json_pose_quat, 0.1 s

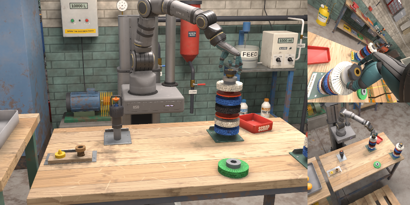R 431 307 281, 0 -2 -100, 59 81 -1, 38, tips 13 5 105, 13 74 105, 5 37 62. Base. Camera 1673 -155 559, -95 12 -30, 13 99 0
{"arm": {"position": [0.431, 0.307, 0.281], "rotation": [0.003, 0.309, 0.951, -0.008], "gripper": 0.038, "thumb": [0.013, 0.005, 0.105], "index": [0.013, 0.074, 0.105], "middle": [0.005, 0.037, 0.062]}, "base": [0.000, 0.000, 0.000]}

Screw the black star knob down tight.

{"arm": {"position": [0.432, 0.310, 0.283], "rotation": [0.000, 0.012, 1.000, 0.001], "thumb": [0.012, 0.005, 0.105], "middle": [0.005, 0.037, 0.061]}}
